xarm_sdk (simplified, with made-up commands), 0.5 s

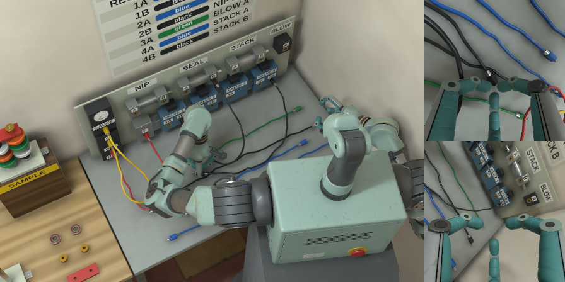R 494 -135 190, 70 57 -43, 71 -59 38, 42, tips 0 -29 132, 25 15 132, -25 14 133. L 407 273 32, -23 2 -97, -97 11 23, 13, tips 0 14 133, 13 -7 133, -13 -7 132. Base. Camera -505 324 1761, 51 -5 -86, -11 -99 -1
right.set_servo_cartesian([494.0, -134.7, 189.9, 138.0, -55.0, 86.8])
right.set_gripper_position(251)
right.move_thumb(0.0, -29.0, 132.4)
right.move_index(25.2, 14.7, 132.3)
right.move_middle(-24.7, 14.5, 132.7)
left.set_servo_cartesian([407.2, 273.1, 31.8, 166.7, -0.2, -96.2])
left.set_gripper_position(77)
left.move_thumb(0.0, 14.1, 132.6)
left.move_index(12.7, -7.3, 132.5)
left.move_middle(-12.7, -7.1, 132.2)
base.move(0.0, 0.0, 0.0)

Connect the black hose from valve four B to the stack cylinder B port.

right.move_thumb(0.0, -28.9, 132.4)
right.move_index(25.4, 14.8, 132.3)
right.move_middle(-25.3, 14.6, 132.5)
left.set_servo_cartesian([406.0, 270.0, 15.0, 166.8, -0.2, -96.2])
left.set_gripper_position(59)
left.move_thumb(0.0, 13.5, 132.5)
left.move_index(10.9, -6.9, 132.9)
left.move_middle(-11.2, -6.8, 132.6)
base.move(0.1, 0.1, 0.0)
